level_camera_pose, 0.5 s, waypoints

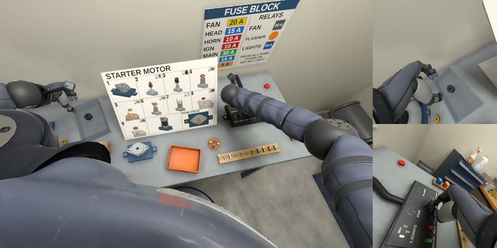R 293 663 392, 16 99 3, 99 -16 4, 0, tips 14 42 122, 17 54 125, 7 45 62, -10 43 56, -22 42 51. L -439 549 370, 0 100 0, 32 0 -95, 44, tips 15 -17 124, 23 -77 125, 6 -76 125, -10 -40 66, -21 -39 60. Base. Head 23 63. Camera 710, 0 89 46, 100 0 0
R573666348516599503599484504000t500500500i500500500m500500500r500500500l500500500 L390637343500600500532500405044t500500500i500500500m500500500r500500500l500500500 B500500500 E500500

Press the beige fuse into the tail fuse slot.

R573668348520598502598480505000t506531483i507465478 L391637343500600500532500405044m500501500l501500500
